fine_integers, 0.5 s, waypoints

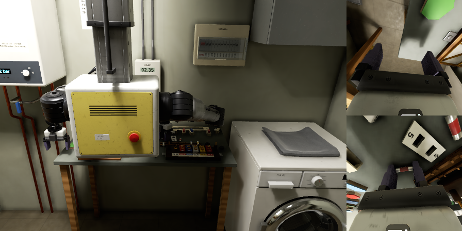R 497 -187 19, 0 -1 -100, -70 -71 1, 39. L 327 394 55, 0 0 -100, 0 -100 0, 94. Base. Camera -829 -147 698, 93 -7 -37, -6 -100 2
49742,-18716,1900,29002,-11914,11,3921,32667,39444,5467,-31414,12,4,9400,0,0,0

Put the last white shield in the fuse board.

49773,-18925,3077,28818,-12353,10,4776,32664,39444,5468,-31410,12,3,9400,2,-1,1
